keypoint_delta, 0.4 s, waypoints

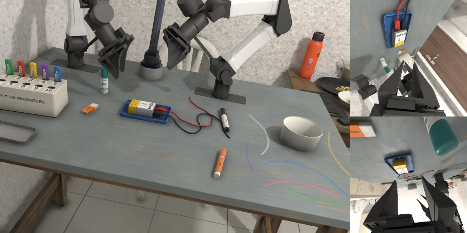R -132 436 995, 64 76 -11, 15 2 99, 62. L 35 392 995, -63 61 -48, -5 -65 -76, 24. Camera 550, 6 50 86, 99 -12 0

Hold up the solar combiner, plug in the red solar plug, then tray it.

R492496510499504510496500502 L500500500
